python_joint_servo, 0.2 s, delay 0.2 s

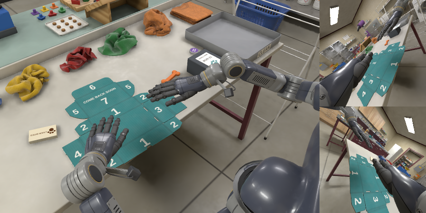R joints 39 58 -69 106 63 -57 -1, 501 -1 900, 21 30 -93, 54 76 37, 30, tips 56 104 74, 27 143 97, 5 153 102, -17 145 98, -39 122 87. L joints 74 50 -55 100 87 -77 -38, 492 276 901, 27 -27 -93, -65 66 -38, 30, tips 56 -104 74, 26 -143 97, 5 -154 102, -18 -145 97, -39 -122 87. Torso joints 456. Base. Camera 48 503 1555, 52 -49 -69, -69 -73 0
right.servo_j([0.685, 1.011, -1.202, 1.844, 1.093, -0.997, -0.022])
right.gripper.move(0.030)
right.move_thumb(0.056, 0.104, 0.074)
right.move_index(0.027, 0.143, 0.097)
right.move_middle(0.005, 0.153, 0.102)
right.move_ring(-0.017, 0.145, 0.098)
right.move_little(-0.039, 0.122, 0.087)
left.servo_j([1.289, 0.879, -0.953, 1.740, 1.522, -1.339, -0.659])
left.gripper.move(0.030)
left.move_thumb(0.056, -0.104, 0.074)
left.move_index(0.026, -0.143, 0.097)
left.move_middle(0.005, -0.154, 0.102)
left.move_ring(-0.018, -0.145, 0.097)
left.move_little(-0.039, -0.122, 0.087)
torso.move(0.456)
base.move(0.000, 0.000, 0.000)

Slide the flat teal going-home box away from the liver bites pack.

right.servo_j([0.691, 1.009, -1.202, 1.848, 1.096, -0.998, -0.026])
right.move_thumb(0.056, 0.104, 0.075)
right.move_ring(-0.018, 0.144, 0.097)
right.move_little(-0.040, 0.124, 0.084)
left.servo_j([1.289, 0.879, -0.954, 1.745, 1.520, -1.338, -0.655])
left.move_thumb(0.055, -0.104, 0.075)
left.move_middle(0.004, -0.154, 0.102)
left.move_little(-0.040, -0.124, 0.084)
base.move(0.045, 0.094, -0.102)
